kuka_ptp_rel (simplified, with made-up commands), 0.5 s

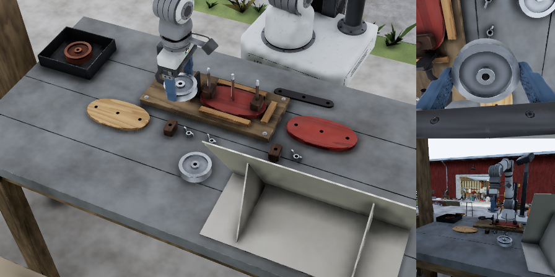R joints 4 18 96 0 66 -102, 574 -35 983, 0 -1 -100, 99 15 0, 79. Torso joints 387. Base. Camera 1413 615 1932, -56 -39 -73, -53 84 -4

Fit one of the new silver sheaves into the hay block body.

PTP_REL {A1 -5.84, A2 -13.36, A3 18.22, A4 0.23, A5 -5.17, A6 4.90}
GRIP(67.4)
